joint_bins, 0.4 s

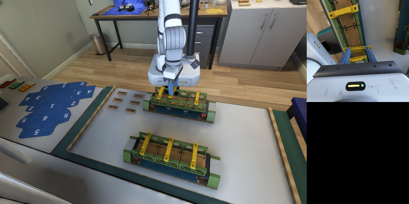R joints -11 4 126 -1 50 -63, 428 71 170, 0 -1 -100, 97 -26 0, 46. Torso joints 378. Camera 926 112 599, -67 -19 -72, -18 98 -10

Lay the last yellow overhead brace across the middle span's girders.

116 128 138 129 118 115 87 128
